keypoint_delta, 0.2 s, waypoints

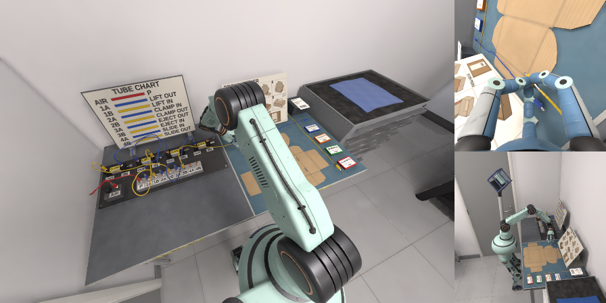R 90 651 567, 72 68 15, -67 73 -14, 1, tips 0 -5 140, 10 2 143, -10 2 143. Base. Head -20 53. Camera 709, 0 80 60, 100 0 0

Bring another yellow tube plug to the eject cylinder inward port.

R501460507485520487470525486t500511493i476490482m524490482
